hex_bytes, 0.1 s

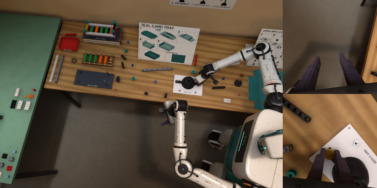R 372 1499 555, 0 100 0, -85 0 -53, 23. L 71 1300 249, -33 94 -9, -27 0 96, 50. Base. Camera 1524, -4 95 30, 100 4 0

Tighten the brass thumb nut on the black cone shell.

8008008008008007DDE5C8008008008008008009C7800800800
